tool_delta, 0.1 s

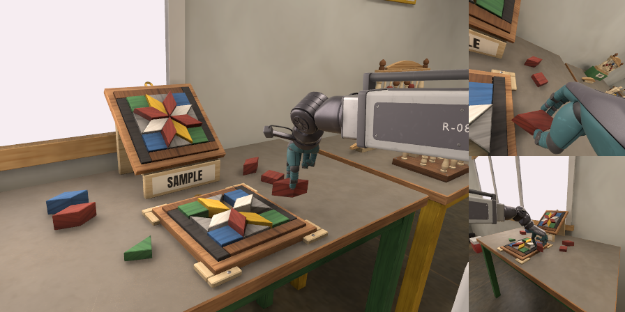R 165 356 828, -1 100 1, 13 -1 99, 33, tips 15 19 122, 24 67 123, 6 67 123, -8 28 66, -17 30 58. Base. Camera 1281, 2 34 94, 100 -5 0

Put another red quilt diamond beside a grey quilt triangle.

R533467489500500502485t501516496i499493499m500492497r500500498l500501500 B500500500
